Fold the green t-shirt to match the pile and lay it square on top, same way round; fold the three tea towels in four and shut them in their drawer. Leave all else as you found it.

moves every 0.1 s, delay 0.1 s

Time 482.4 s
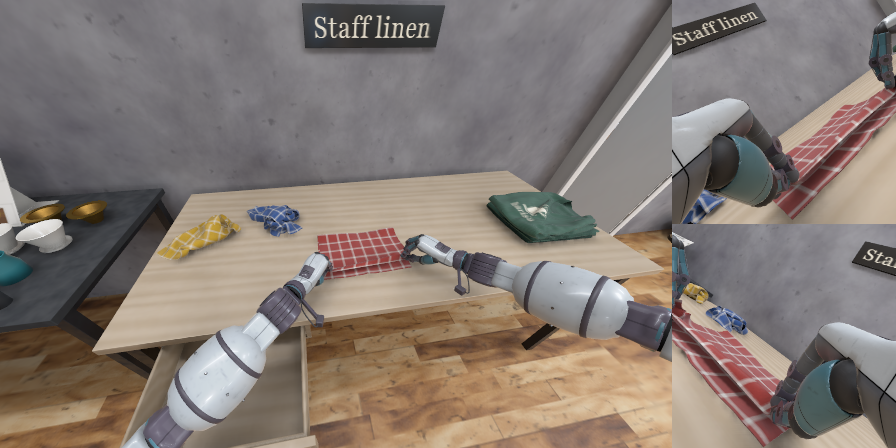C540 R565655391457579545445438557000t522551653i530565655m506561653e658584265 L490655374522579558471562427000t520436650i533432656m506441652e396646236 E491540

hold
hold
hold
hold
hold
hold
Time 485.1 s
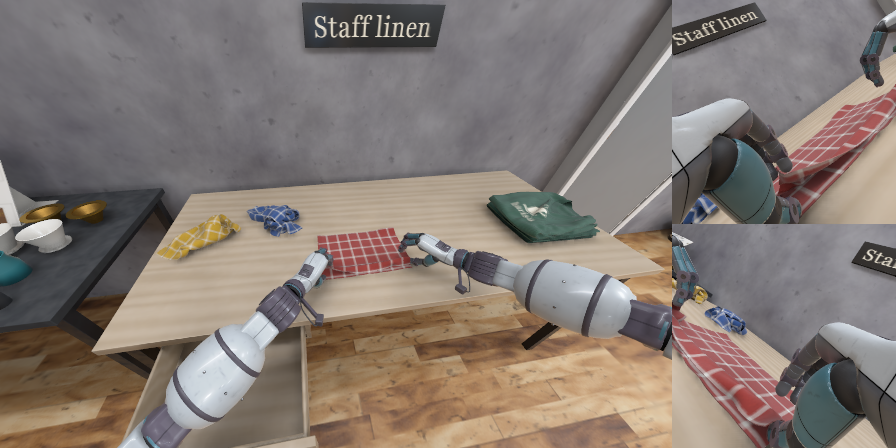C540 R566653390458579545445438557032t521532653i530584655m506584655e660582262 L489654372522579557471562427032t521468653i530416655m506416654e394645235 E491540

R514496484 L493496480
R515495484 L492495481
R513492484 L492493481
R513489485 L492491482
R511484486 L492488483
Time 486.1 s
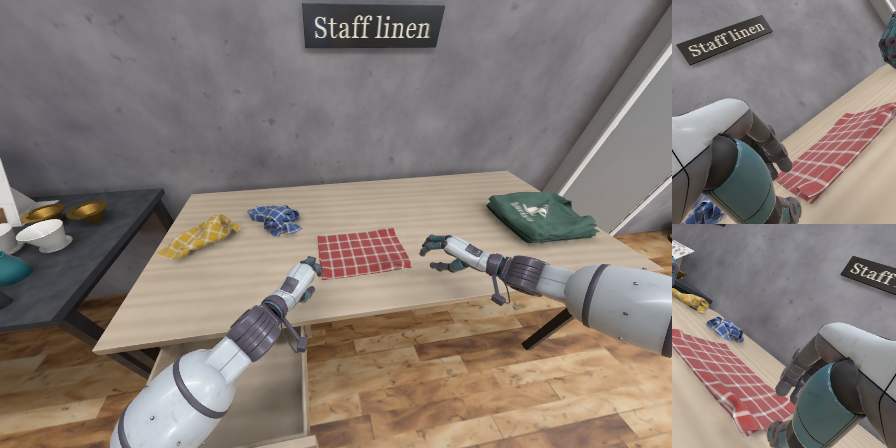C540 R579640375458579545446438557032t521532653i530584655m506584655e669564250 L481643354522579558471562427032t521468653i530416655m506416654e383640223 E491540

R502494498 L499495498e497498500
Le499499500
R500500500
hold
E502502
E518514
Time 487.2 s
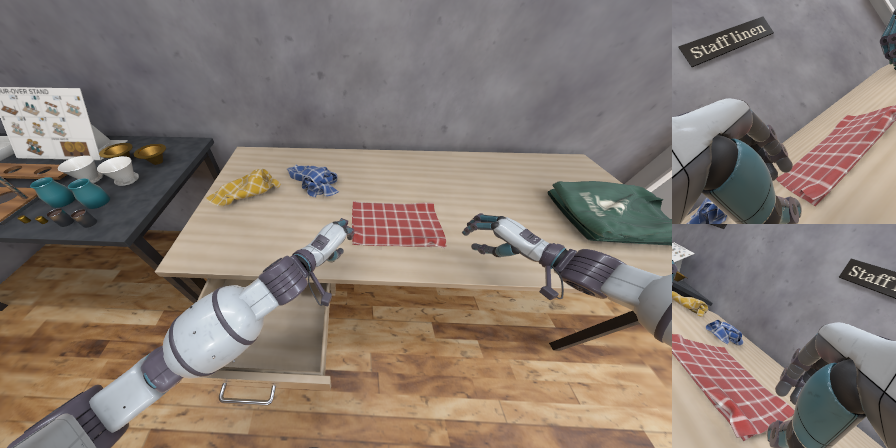C551 R616634350471579555463438569032t521532653i530584655m506584655e668558206 L515637356537579549452562437032t521468653i530416655m506416654e385636257 E507551

hold
hold
hold
hold
hold
L494500495499502501500
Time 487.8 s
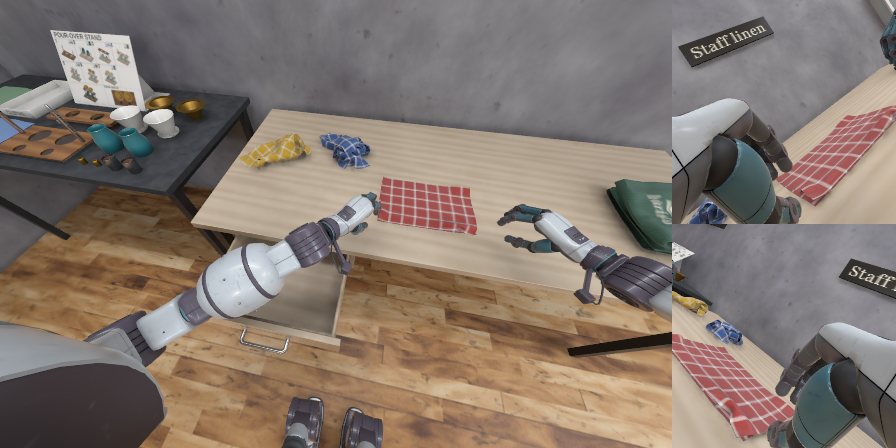C554 R624633342475579557468438572032t521532653i530584655m506584655e666557194 L525636355540579547448562441032t521468653i530416655m506416654e387635266 E511554

L487499490498505502500t500504500i500496500m500496500
L480498485497509504500t500507500i500493500m500493500
L475498482496511505500t500510500i500490500m500490500
L472498479495512506500t500508500i500492500m500492500
L470499477495514506500
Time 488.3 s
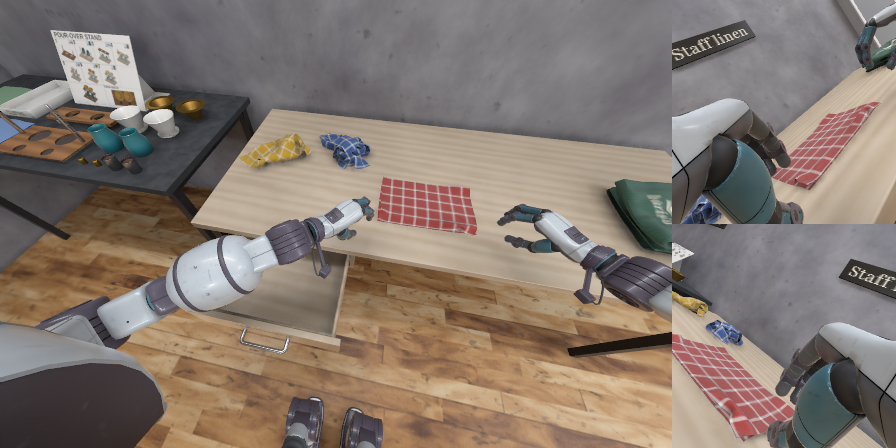C554 R625633342475579557468438572032t521532653i530584655m506584655e666557194 L514636346540584536435554447051t521477653i530406655m506406654e368618272 E511554

L469499477495515506500
L468499478494514506500
L468499478494514507500
L468499478494514507500
L467499479495514507500
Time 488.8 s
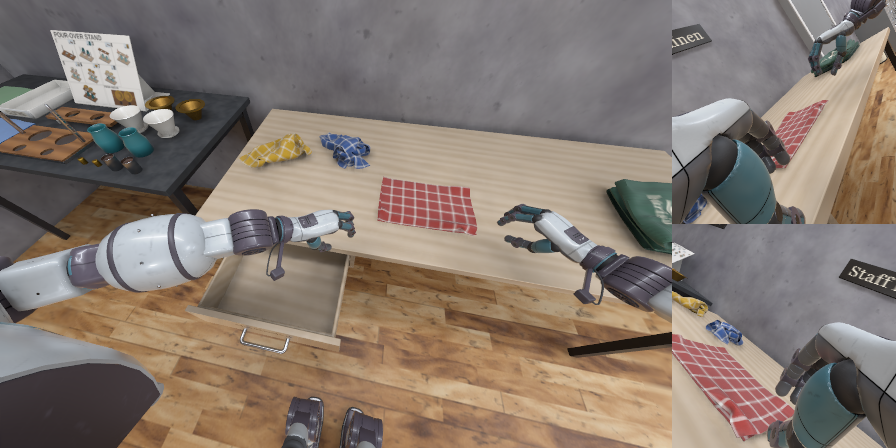C554 R625633342475579557468438572032t521532653i530584655m506584655e666557194 L497636333537591519417541462055t521479653i530404655m506404654e347585279 E511554

L466500479495514507500
L464503479496514507500
L463507479497514508500
L462511479498514508500
L462513479498515508500
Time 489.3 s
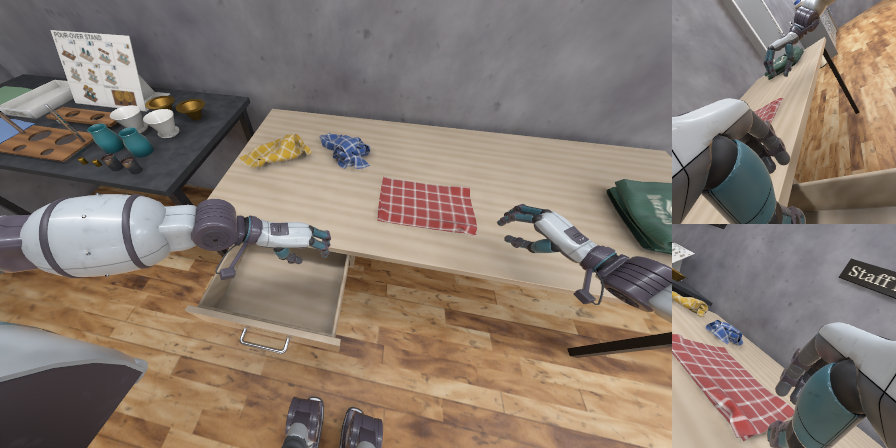C554 R624633342475579557468438572032t521532653i530584655m506584655e666557194 L478639321527596508405528483055t521479653i530404655m506404654e337561276 E511554

L463516480498515508500
L466518480497514508500
L470520481498514509500
L475522482498514509500
L481524484498511507500
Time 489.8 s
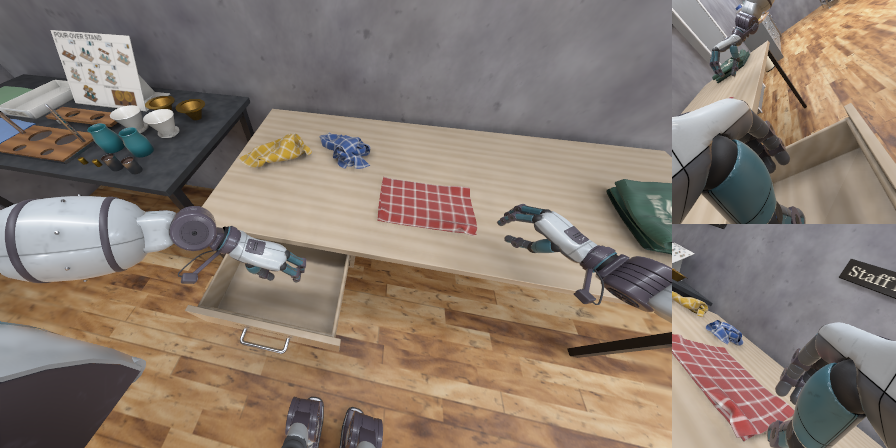C554 R625633342475579557468438572032t521532653i530584655m506584655e666557194 L460649311513599501401513508055t521479653i530404655m506404654e334555271 E511554

L485527484499507505500
L487534485500505504500
L489538487500504504500
L491539489500503504500e505513506
L493536492500502503500e505512507
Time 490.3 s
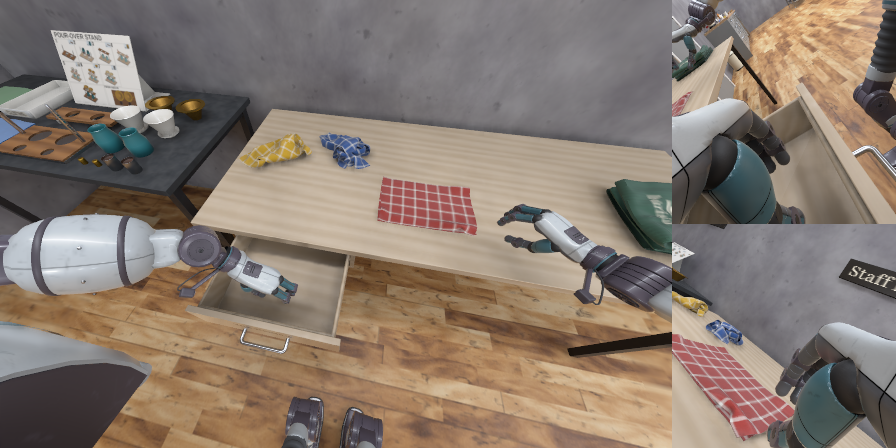C554 R625633342475579557468438572032t521532653i530584655m506584655e666557194 L453667303506600499402506517055t521479653i530404655m506404654e335560271 E511554

L496528495501502502500
L498519496
L499509498500501501500
hold
hold
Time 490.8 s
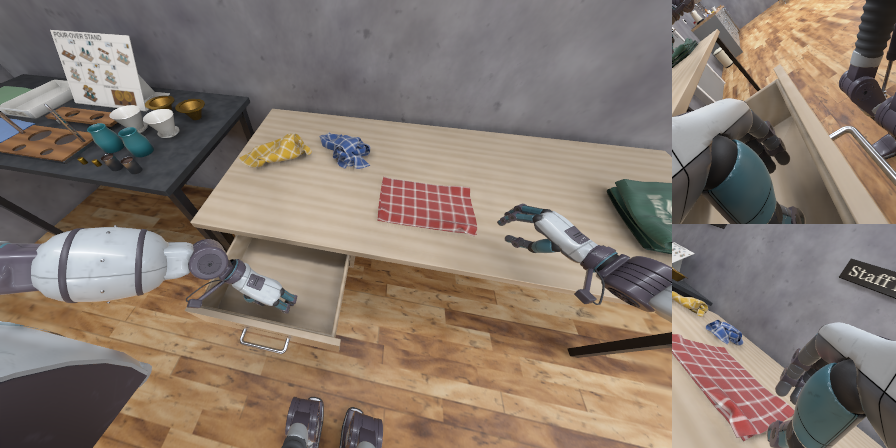C554 R624633342475579557468438572032t521532653i530584655m506584655e666557194 L452676302504600499402504519055t521479653i530404655m506404654e337564273 E511554

hold
L500500499
L500500497
L499500495
L499500494
L499500494
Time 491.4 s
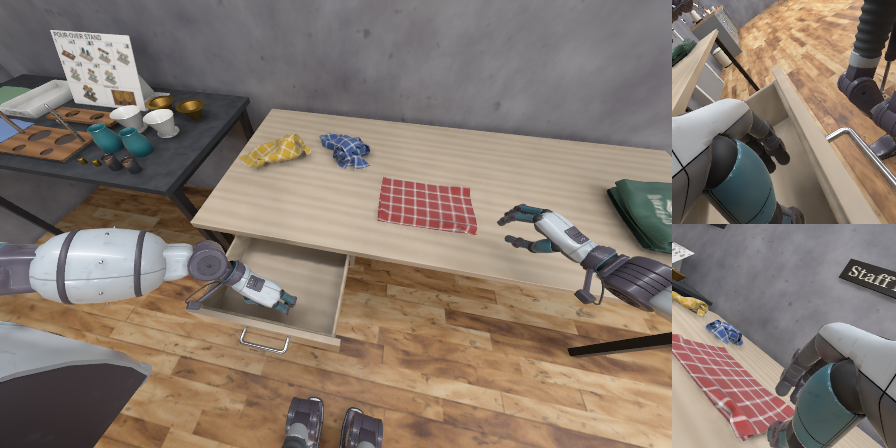C554 R624633342475579557468438572032t521532653i530584655m506584655e666557194 L451676300504600499402504519055t521479653i530404655m506404654e336563272 E511554

L499500494
L499500495
L499500495
L499500494
L498500494
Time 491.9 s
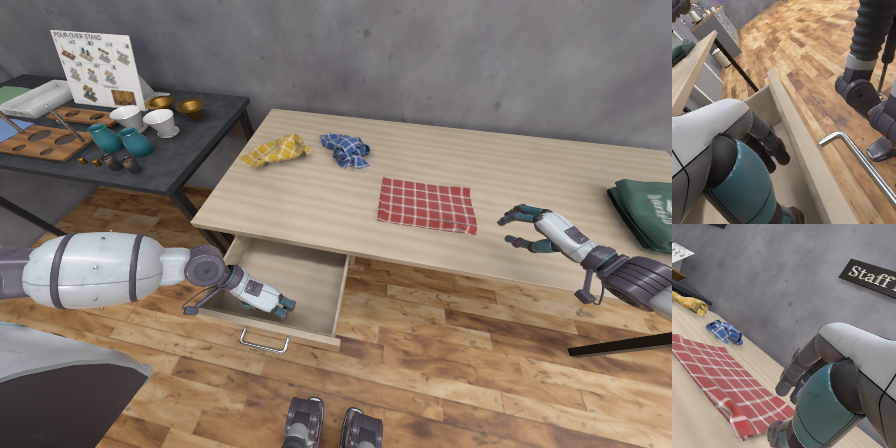C554 R624633342475579557468438572032t521532653i530584655m506584655e666557194 L451676297504600499402504520055t521479653i530404655m506404654e336562271 E511554

L498499495
L499499495
L500500494
L499500494
L499500494
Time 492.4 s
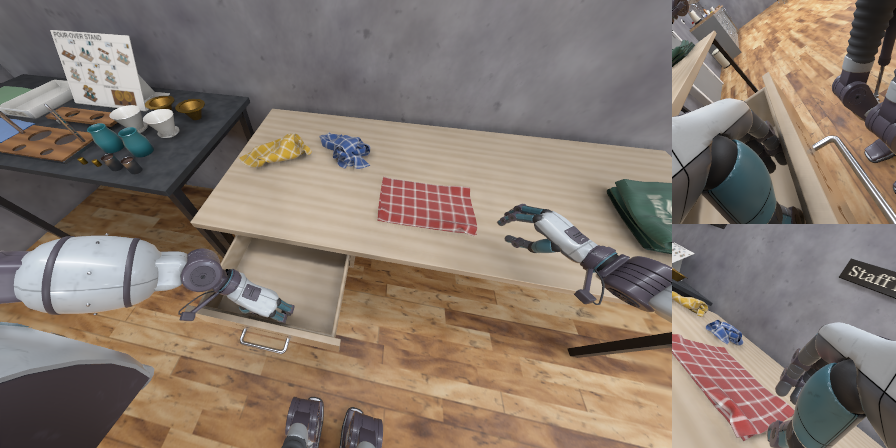C554 R624633342475579557468438572032t521532653i530584655m506584655e666557194 L450676294504600499402504519055t521479653i529404655m506404654e335561270 E511554

L499500493
L499500492
L499500492
L498500492i501500500
L498500493
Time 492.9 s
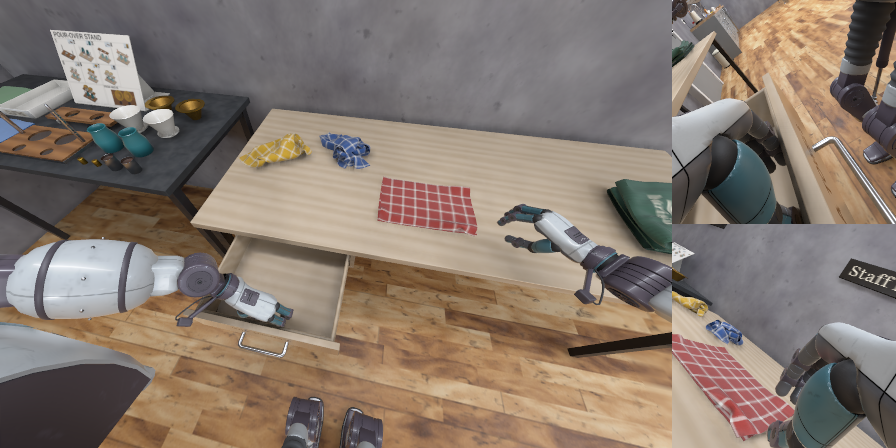C554 R624633342475579557468438572032t521532653i530584655m506584655e666557194 L450676291504600499402504519054t521479653i529405655m506404654e334560268 E511554

L499500493i502499500
L499500493
L499500492
L499500492
L499500492i501499499
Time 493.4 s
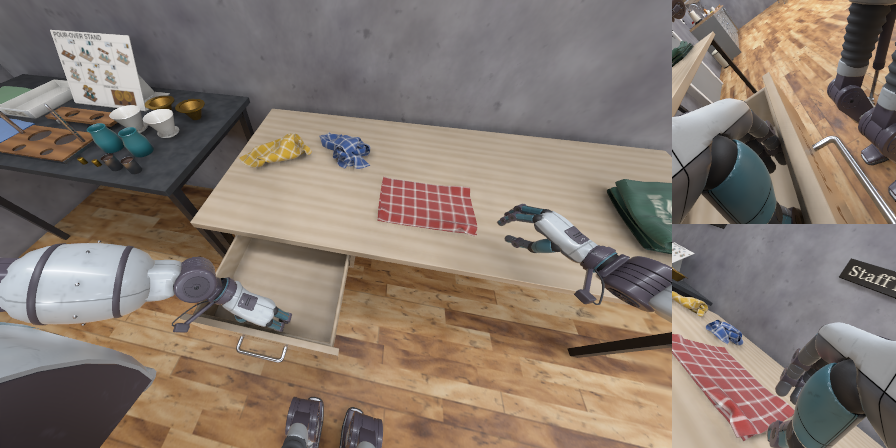C554 R624633342475579557468438572032t521532653i530584655m506584655e666557194 L449676288504600499402504519055t521480653i530405655m506404654e334559267 E511554

L499500492
L499500492
L499500492
L499500492i501498501
L499499492
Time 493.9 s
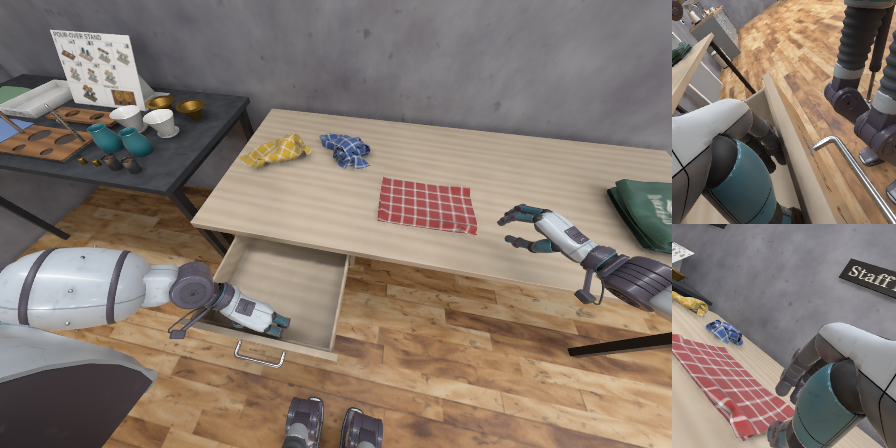C554 R624633342475579557468438572032t521532653i530584655m506584655e666557194 L448676285504600499402504519055t521480653i530405654m506404654e333559266 E511554

L499499493
L499500493
L499500492
L499500492
L499500493i500499500
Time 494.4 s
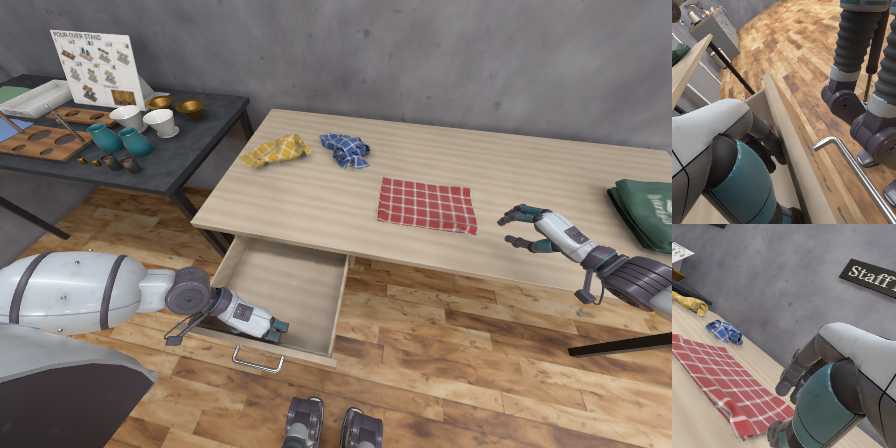C554 R624633342475579557468438572032t521532653i530584655m506584655e666557194 L448676282504600499402504519055t521480653i530404655m506404654e332558265 E511554

L499500494
L499500495
hold
hold
Rm500499500 L500499500i501500500
R500500500499499500500t500497500i500503500m500503500 L502492503
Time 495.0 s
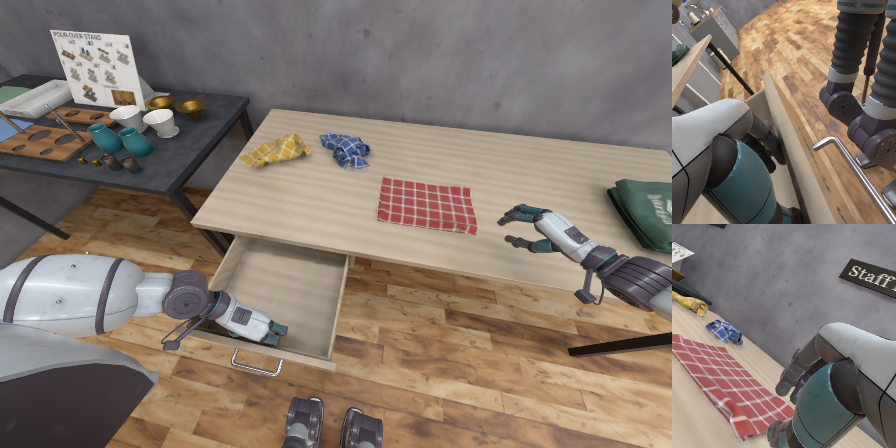C554 R624633342475579557468438572032t521532653i530584655m506584655e666557194 L447676280504600499402504519055t521480653i529404655m506404654e332557264 E511554

R501499500499498500500t500493500i500507500m500506500 L504484507
R501498501499498499500t500490500i500510500m500510500 L506476513
R500499502498497499500t500491500i500509500m500509500 L509471517
R499499502497496499500i500505500 L511469522
R499499502497495499500m500502500 L513468525
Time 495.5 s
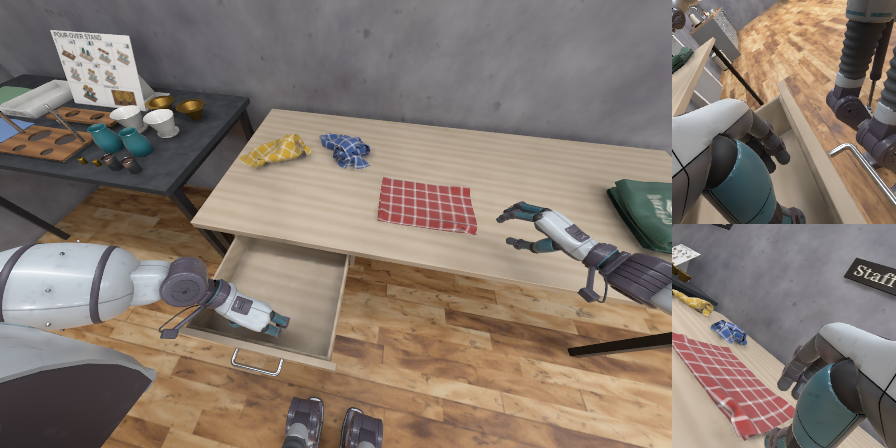C554 R624633342474580553464441572053t521522653i530595655m506595655e667555196 L451664286504600499402504519055t521480653i530404655m506404654e332554265 E511554

R497500503497494498500 L515467527
R496500504496493498500 L516467528
R496499504496493498500 L518468530
R495499504496493498500 L519469531e508505520
R494499505496493497500 L519472532
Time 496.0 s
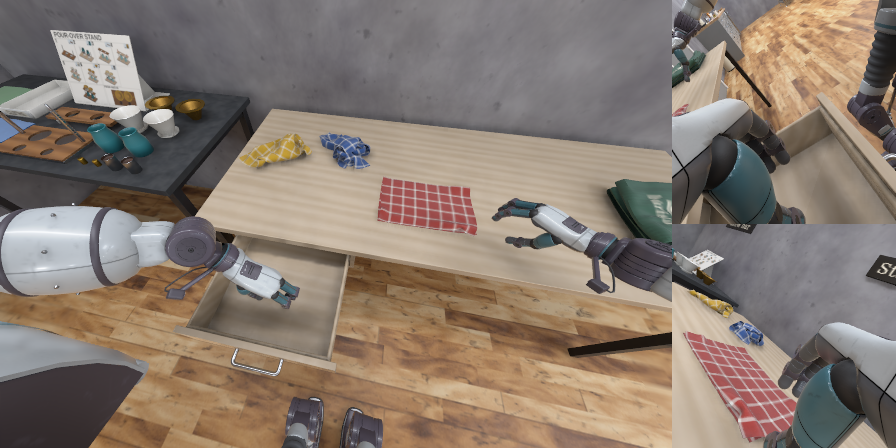C554 R622633344471585545454447571055t521520653i530596655m506596655e667555201 L459647301504600499402504520055t521480653i530404655m506404654e335555272 E511554

R494499505496493497500 L520475533
R494499505496493498500 L521480533
R494500506496493498500 L522485533
R494500506496493497500 L523490533501500500500
R494500506497493497500 L524494533
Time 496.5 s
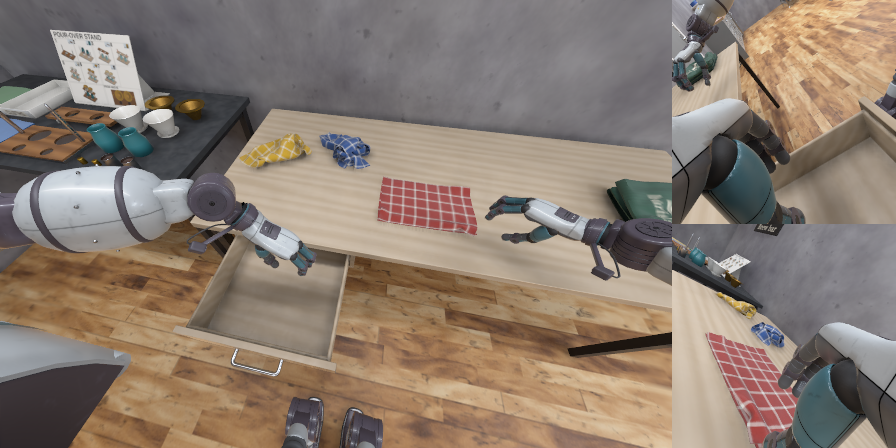C554 R619633346470589535442454568055t521520653i530596655m506596655e667557208 L470635319504600499402504520055t521480653i530404655m506404654e343563287 E511554

R493499506497493497500 L525495533
R493500506497494497500 L525496534e524512530
R493499506498494497500 L526496535
R492500506498494496500 L527496536
R492501506497494496500 L528497536
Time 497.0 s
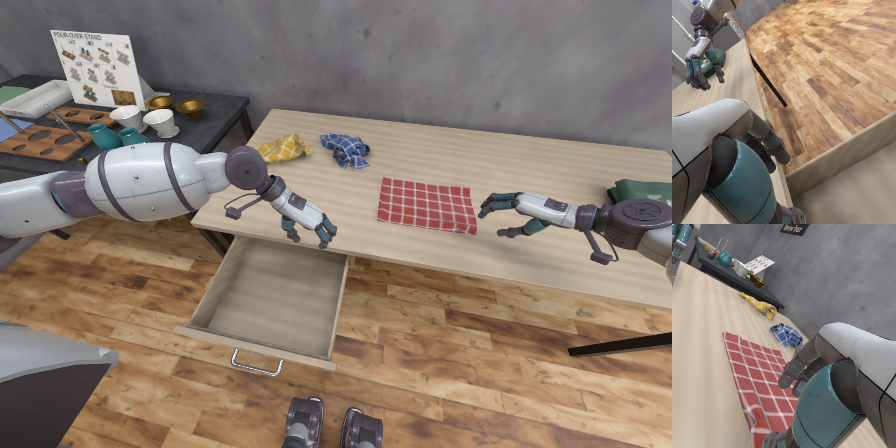C554 R615633349472592527432461562055t521520653i530596655m506596655e666559215 L484633337504600499402504520055t521480653i530404655m506404654e357570303 E511554

R492499508497494497500 L528497537
R492500508497493497500 L528497537e531507528
R492500507497493497500 L529497537e532504528
R491500507497494497500 L529497537
R491501507497494496500 L528498536
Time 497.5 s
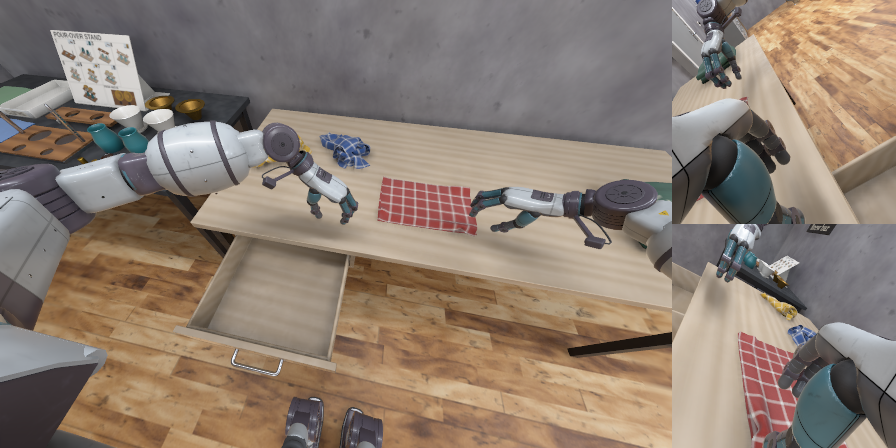C554 R611633352475595519422469555055t521520653i530596655m506596655e665561224 L499631357504600499402504520055t521480653i530404655m506404654e374575318 E511554

R490500508498493496500 L528498536
R490501508498494497500 L528499535
R490501508497494497500 L529499535e536500521
R490501508497494496500 L528499534e536498520
R490500509498494496500 L527499533e536499518
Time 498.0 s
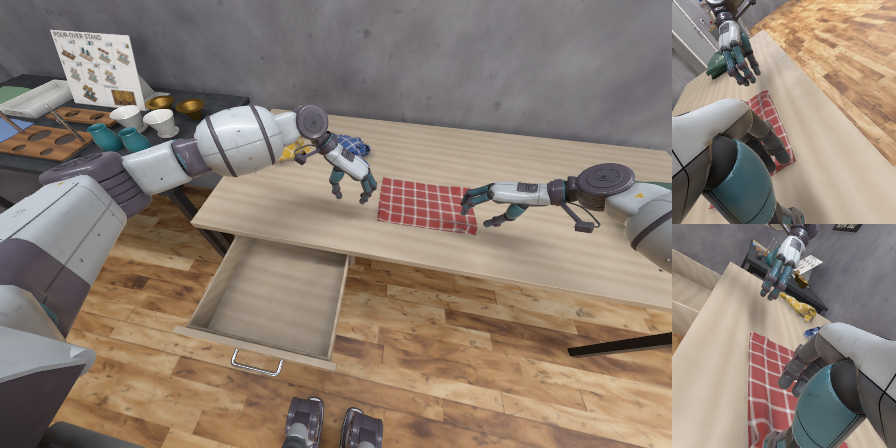C554 R606634356480597511415477546055t521520653i530596655m506596655e662563235 L515630377504600499402504520055t521480653i530404655m506404654e394577330 E511554

R489501508497494497500 L527501531e536501517
R488501508498494497500e495500520 L530501529
R487502508499494496500 L533502527
R487503508499494496500 L538503525
R485505508498494496500 L541504522
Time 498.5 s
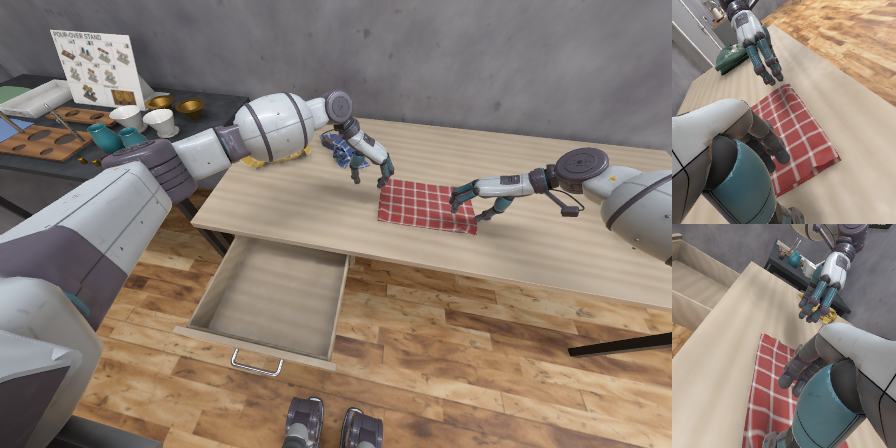C554 R600635360486599506408484537055t521520653i530596655m506596655e659564245 L531630392504600498402504520055t521480653i530404655m506404654e416577338 E511554

R485505508498495496500 L544506519502500501500
R483505508499495496500 L545507517e551496509
R483507508499494496500 L546509513e550497506
R483507508499494497500 L545509510e549498503
R483508508499495497500 L542511507e546500500
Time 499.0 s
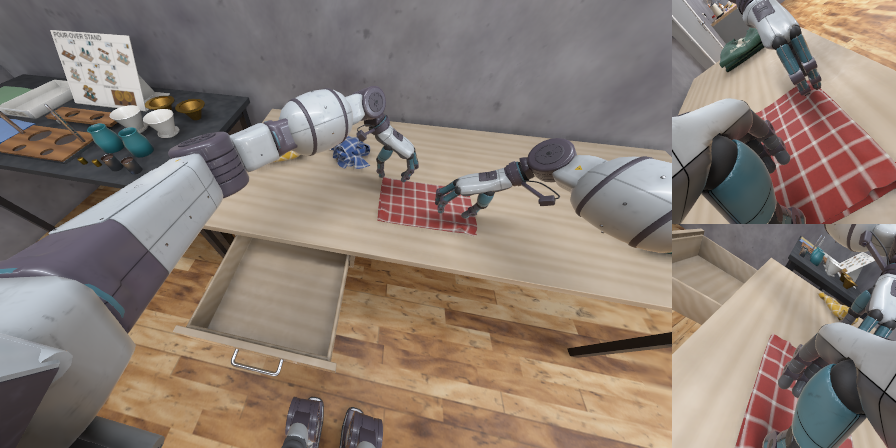C554 R592638365492600502404492527055t521520653i530596655m506596655e655566256 L555634401503600499402503520055t521480653i530404655m506404654e444576342 E511554

R483508507499496497500 L540511505e544500498
R482512506499496497500 L538516501e542503496
R482516506 L537520498e540505494
R483517505500498499500 L533523495e536506492
R485516504 L528522494e531506492
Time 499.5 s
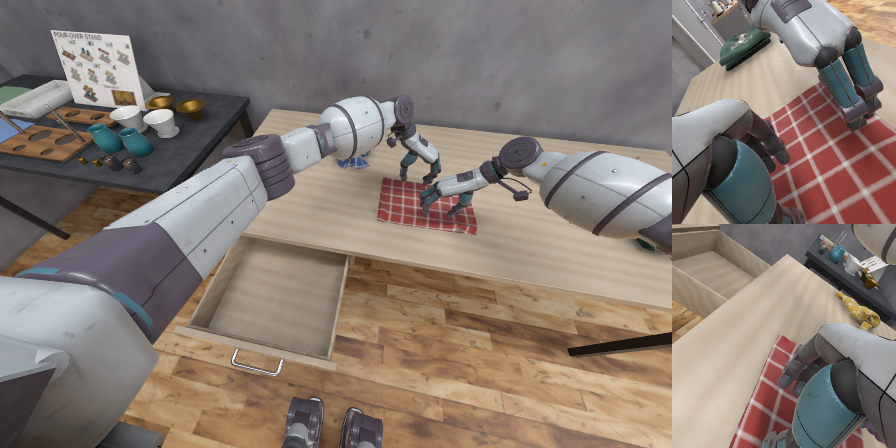C554 R582645368496600500402497521055t521520653i530596655m506596655e649569264 L576642402503600499402503520055t521480653i530404655m506404654e467577339 E511554

R488513502500499499500 L521517495
R491510501 L514512495
R495504501 L507506498
hold
hold
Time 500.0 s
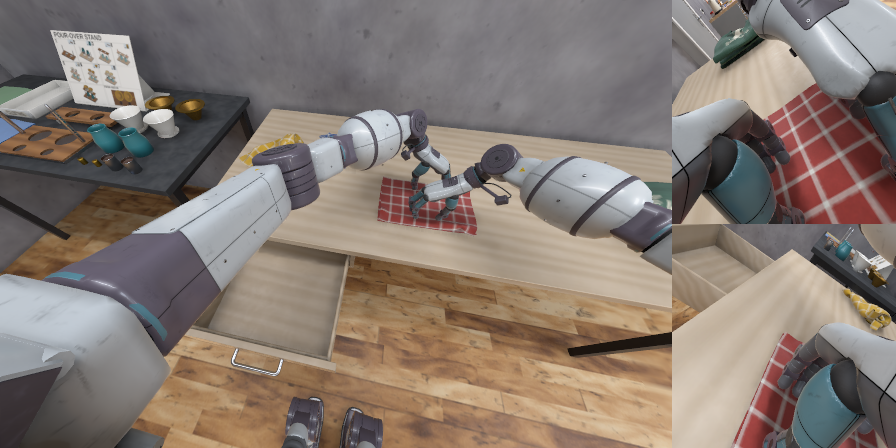C554 R578650369498600500402498520055t521520653i530596655m506596655e647571267 L584649401503600500402503520055t521480653i530404655m506404654e475579337 E511554

hold
E493496
E473484
E451471
E441465
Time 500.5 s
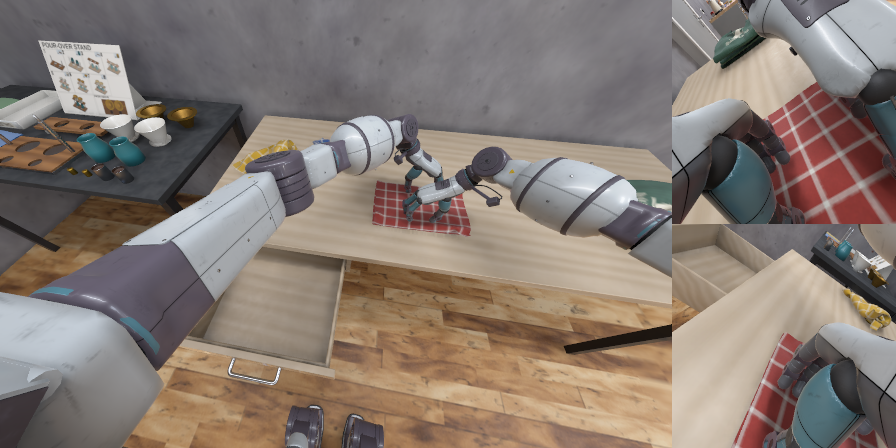C551 R565651375498600500401498511055t521520653i530596655m506596655e644572279 L569650407503600500401503511055t521480653i530404655m506404654e466580334 E506551

E454472
hold
L501500500
hold
hold
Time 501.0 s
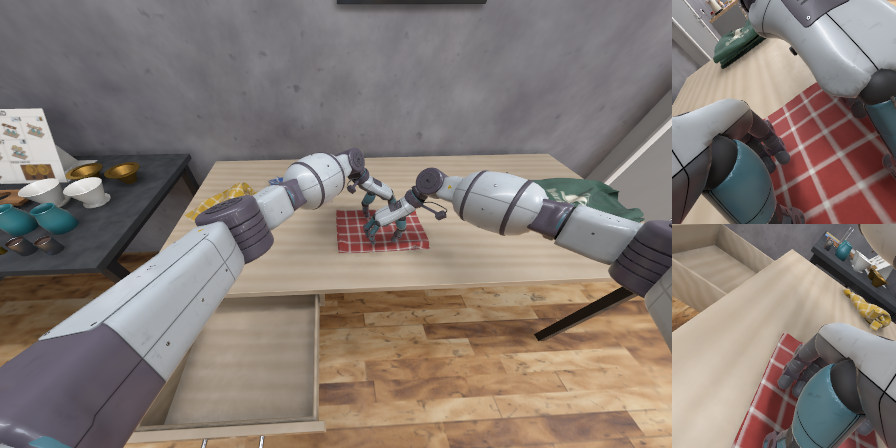C545 R542653382498600499400498495055t521520653i530596655m506596655e634574300 L540652414503600501400503495055t521480653i530404655m506404654e450582326 E497546

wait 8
R500503500 L500503500
R500507500 L500507500
R500509500 L500509500
R500509500 L500509500
R500508500 L500507500
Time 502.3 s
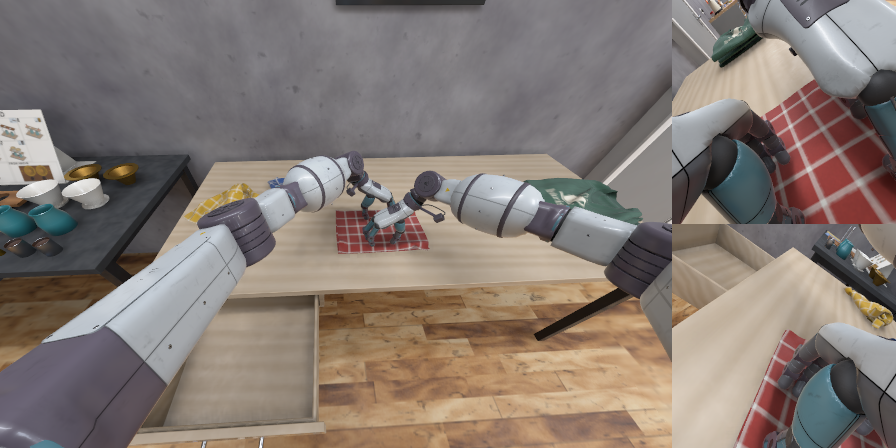C545 R542656382498600499400498495055t521520653i530596655m506596655e633575300 L540656414503600501400503495055t521480653i530404655m506404654e452583325 E497546

R500507499 L500505500
R500506500 L500506501
R500505500t501500500 L500505501
hold
Lt502500500
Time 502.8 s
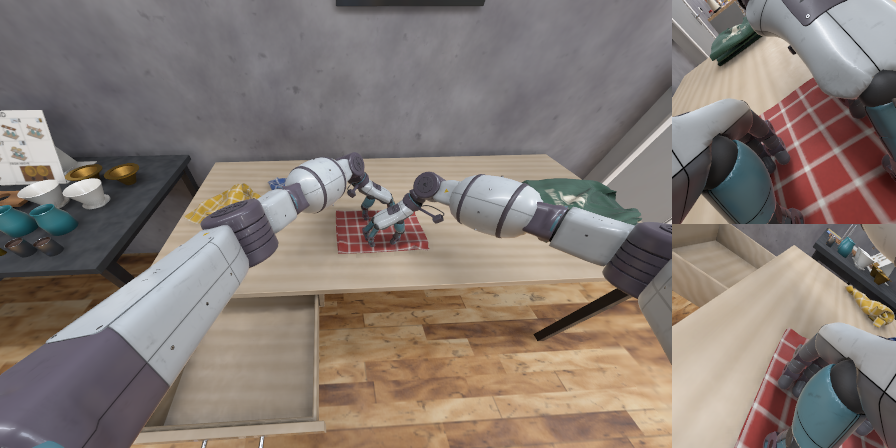C545 R542656383499600500400499495055t521520653i530596655m506596655e633575301 L541656414502600501400502495056t520480653i530404655m506404654e453583326 E497546

R500504500 L499504501
hold
Rt502500501
Lt502500501
hold
R500504500
hold
Rt502499500 Lt502500500
hold
R500504500500500500500 L499504501499500500500
R499504500500500499500 L500504501499500502500
Lt502501500
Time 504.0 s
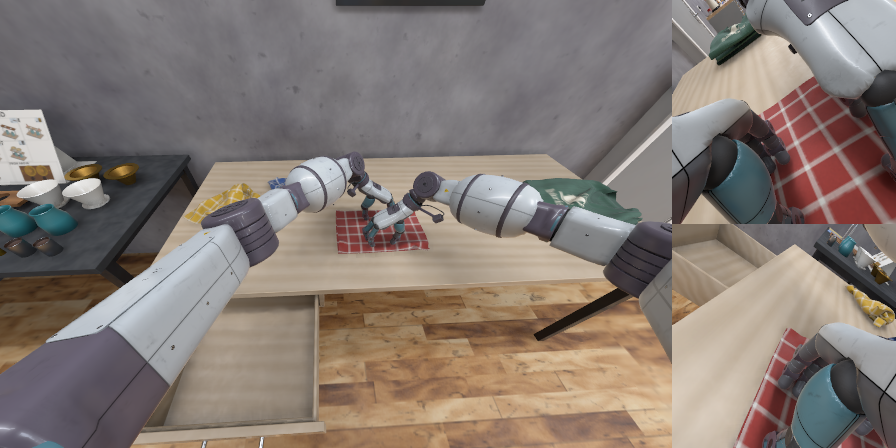C545 R542656382500600500400500495055t521520653i530595654m506596655e633575301 L541656414500600500400500495055t521479653i530404655m506404654e454583326 E497546

hold
Li499500500
R500504500
L500504500
Rt501500500
Ri500501500 L500505500m500500501
hold
R500505500
L499505500
Lt501500501m500499501
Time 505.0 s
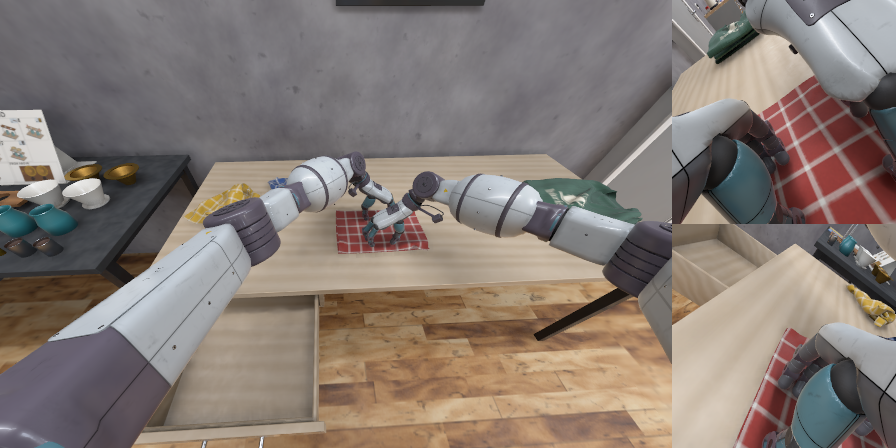C545 R542656383500600500400500495055t522520653i530595654m506596655e633575301 L541656415500600500400500495055t522480653i529404655m506405654e454583326 E497546

Ri499501501
Rt501501500m500499500 Lm500500501
R500504500499500499500t500504500i500497500m500497500 Lt500497500i500504500m500503500
Rt500511499i500493499m500496499 L500505501500500501500t500489498i500507499m500504499
R500505500500500498500t502526495i500483497m500491498 Lt502473494i500516497m500509497
Rt503538489i500474494m500487496 L500504500t503461488i500523494m500514496
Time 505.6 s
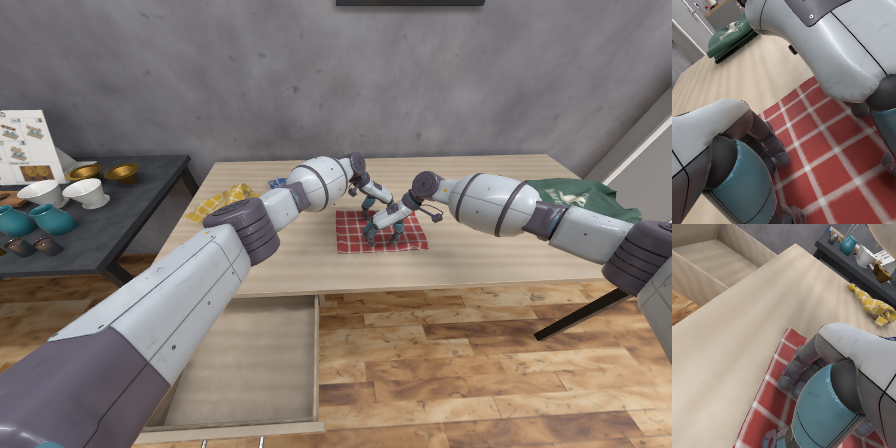C545 R541656382500600500400500495045t521527653i530592654m506592654e633575301 L541656415499600501400499496045t522474653i529410654m506408654e454583326 E497546

R501504500t503533489i500476494m500486497 Lt503467489i500522494m500513497
Rt502520493i500484496m500488498 L500502500t502480493i500515496m500511498
R500502500t501507499i500490498 L500502501t500492498i500510498m500507500
R500503500t500502501i500492499m500497501 L500503500t500497500i500507499m500503501
R500505500t500498502i500494499 Lt499501502i500505500m500501502
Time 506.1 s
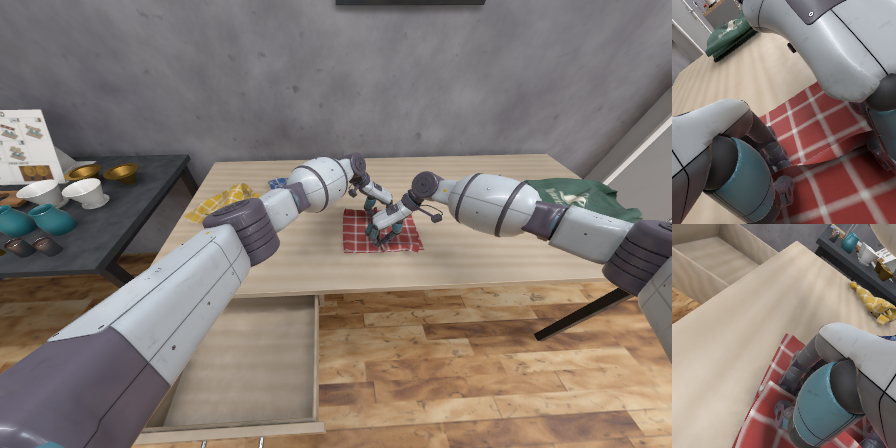C545 R542656382501600500400501495000t523555646i530574652m506576651e633575301 L541657414500600501400500495000t524445646i530425651m506424651e454583325 E497546

Rt499493504i500497500m500500502 L500504500t498506504i500502501
Rt499492504i500499501 L500505501t498508504i500500501m500500502
Rt499493503i500501501
R501505500t500494502i500502501m500501501 Lt499505502i500498501
Rt500492501i500506501m500504501 Lt499509502i500495501m500496501
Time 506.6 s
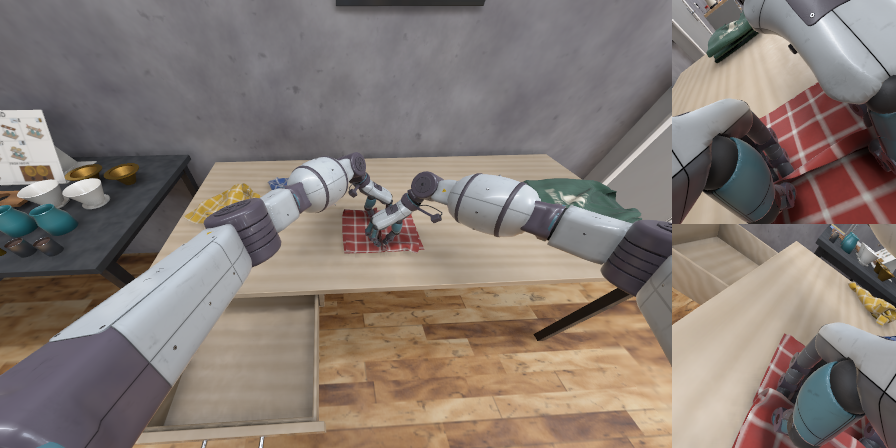C545 R541656383501600500400501495007t522546651i530572653m506575653e633575302 L541657415500600501400500495005t522452650i530427653m506425653e454583326 E497546

Rt500490502i500509502m500506501 L499505500t499513503i500492502m500493502
Rt499491501i500510502m500507501 Lt499513503i500492502
R500505500t500492501i500510502m500506501 Lt500513502i500493502m500494502
R500505500t500494501i500510502m500505501 L499505501t500511501i500494501m500495501
Rt500495501i500510502 Lt500510501i500494501m500495501
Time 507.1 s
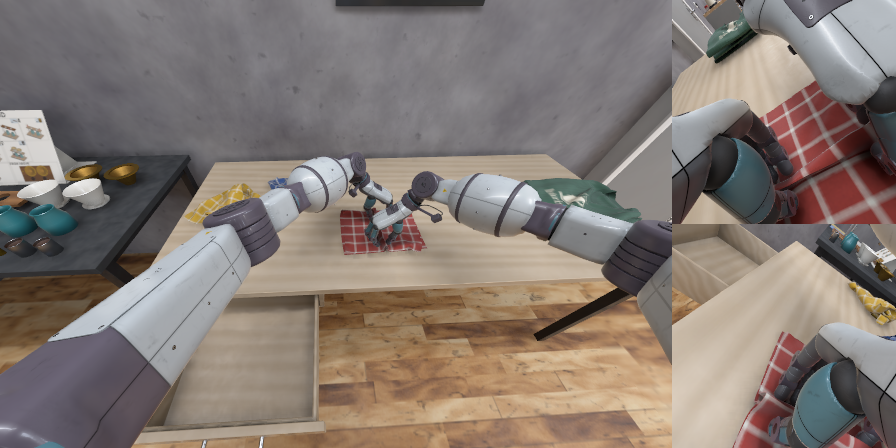C545 R542656383501600500400501495025t521534653i530578653m506581654e633575302 L541656415500600501400500495023t521463653i530420654m506420654e454583326 E497546

R499505500t500500501i500507502 Lt500504501i500497501m500498501
R499504500t500504500i500500502m500497501 L500505501t500498500i501500500
Rt501513497i500497499m500497499 Lt502482496i500510497m500505498
Rt502528492i500486496m500491497 Lt503469490i500519494m500510496
Rt504535486i500479492m501488495 Lt504464486i499523492m500512496
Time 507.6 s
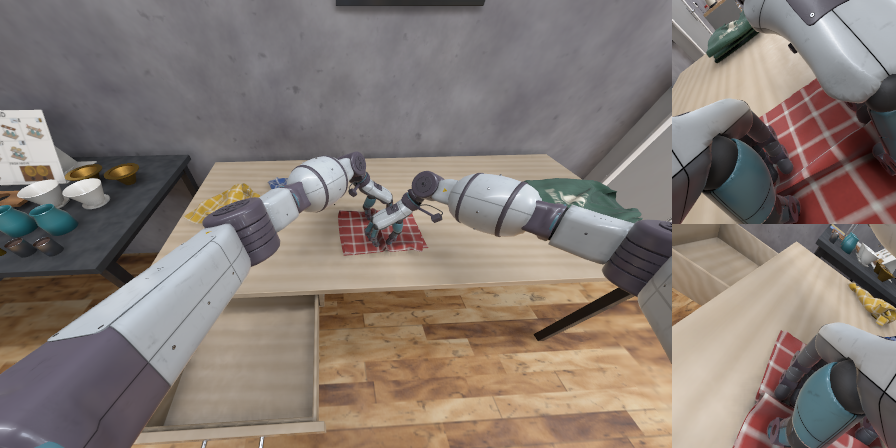C545 R541656382501600500400501495017t522541652i529577654m506580654e633575301 L541656414499600501400500495015t522458651i530424653m506421653e454583326 E497546

Rt504529487i500481493m501490496 Lm501509497
R501504500t503524489i499483493m500493498 Lt503478490i499516494m501506498
Ri499482493m500494498 L500503500t503477490i500517494m500506499
Rt503523490 L500504500i500518493m500507498
Rt503519492i500484495m500495499 Lt503478490i500518493m500507498
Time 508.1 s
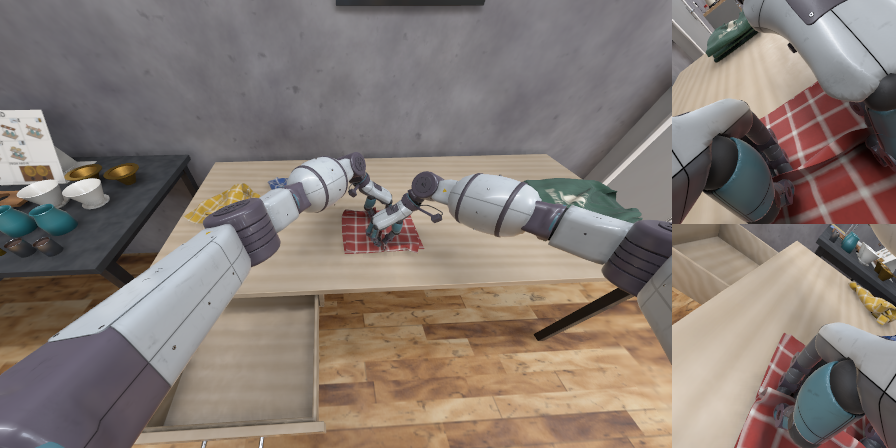C545 R542656382501600500400501495000t522553649i529573652m506572652e633575301 L541656415500600501400500495000t523448649i530428652m506429652e454583326 E497546

R499505500t502516493i500486495 L500505500t502481492i500516494m500506498
Rt503525488i500480492m500492497 Lt503475489i500520492m500508497
Rt503527488i499479492m501492497 Li499521492
Rm501492497 Lt503474488m501508497
Rt504528487i499478491 Lt503473488i499522492m501508497
R500505501t504529486m500491496 Li500522491m501508497
Ri500477490 L500505501t503472487i499523490m500509496
